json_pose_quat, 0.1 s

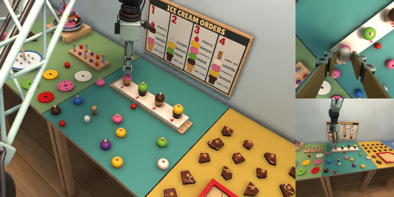R 829 398 136, 0 0 -100, -71 -71 0, 42. Camera 62 -288 883, 60 43 -67, 64 -76 9
{"arm": {"position": [0.829, 0.398, 0.136], "rotation": [0.000, -0.924, 0.382, 0.000], "gripper": 0.042}}

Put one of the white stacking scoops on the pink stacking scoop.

{"arm": {"position": [0.829, 0.397, 0.134], "rotation": [0.000, -0.924, 0.382, 0.001], "gripper": 0.032}}
